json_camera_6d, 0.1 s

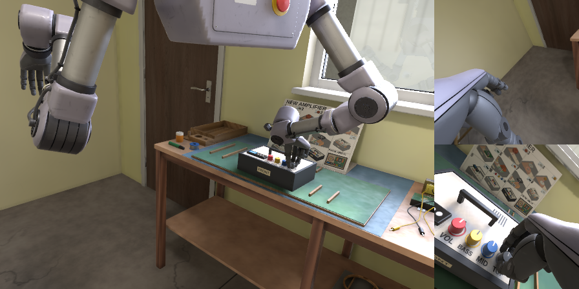R 289 75 1169, -4 95 31, 70 -19 69, 14, tips 15 31 124, 22 59 125, 5 60 125, -12 43 55, -28 40 51. L -494 -143 879, -6 94 32, 56 30 -77, 96, tips 15 12 123, 26 -105 124, 5 -106 125, -16 -106 122, -40 -102 103. Base. Camera 536, 7 -94 -32
{"right": {"position": [0.289, 0.075, 1.169], "rotation": [-0.716, -0.247, 0.653, 0.697, -0.194, 0.690], "gripper": 0.014, "thumb": [0.015, 0.031, 0.124], "index": [0.022, 0.059, 0.125], "middle": [0.005, 0.060, 0.125], "ring": [-0.012, 0.043, 0.055], "little": [-0.028, 0.040, 0.051]}, "left": {"position": [-0.494, -0.143, 0.879], "rotation": [0.826, -0.131, 0.548, 0.560, 0.302, -0.772], "gripper": 0.096, "thumb": [0.015, 0.012, 0.123], "index": [0.026, -0.105, 0.124], "middle": [0.005, -0.106, 0.125], "ring": [-0.016, -0.106, 0.122], "little": [-0.040, -0.102, 0.103]}, "base": [0.000, 0.000, 0.000]}

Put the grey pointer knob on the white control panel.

{"right": {"position": [0.289, 0.077, 1.169], "rotation": [-0.716, -0.247, 0.653, 0.697, -0.192, 0.691], "gripper": 0.015, "thumb": [0.015, 0.030, 0.124], "index": [0.022, 0.060, 0.125], "middle": [0.005, 0.061, 0.125], "ring": [-0.012, 0.042, 0.056], "little": [-0.027, 0.040, 0.051]}, "left": {"position": [-0.494, -0.143, 0.878], "rotation": [0.826, -0.131, 0.548, 0.560, 0.302, -0.772], "gripper": 0.096, "thumb": [0.015, 0.012, 0.123], "index": [0.026, -0.105, 0.124], "middle": [0.005, -0.106, 0.125], "ring": [-0.016, -0.106, 0.122], "little": [-0.040, -0.102, 0.103]}, "base": [0.000, 0.000, 0.000]}
